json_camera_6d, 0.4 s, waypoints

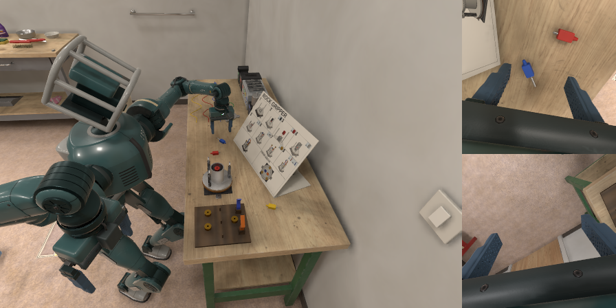R -244 205 495, -3 75 66, 29 -63 73, 110. L -47 -117 1212, -4 75 66, -97 13 -21, 74. Base. Camera 820, 3 -75 -66
{"right": {"position": [-0.244, 0.205, 0.495], "rotation": [-0.957, -0.210, 0.198, 0.288, -0.625, 0.725], "gripper": 0.110}, "left": {"position": [-0.047, -0.117, 1.212], "rotation": [0.242, 0.643, -0.727, -0.970, 0.131, -0.207], "gripper": 0.074}, "base": [0.000, 0.000, 0.000]}

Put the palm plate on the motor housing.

{"right": {"position": [-0.244, 0.205, 0.495], "rotation": [-0.957, -0.210, 0.198, 0.287, -0.625, 0.726], "gripper": 0.110}, "left": {"position": [-0.029, -0.200, 1.336], "rotation": [0.430, 0.609, -0.667, -0.902, 0.268, -0.338], "gripper": 0.074}, "base": [0.000, 0.000, 0.000]}
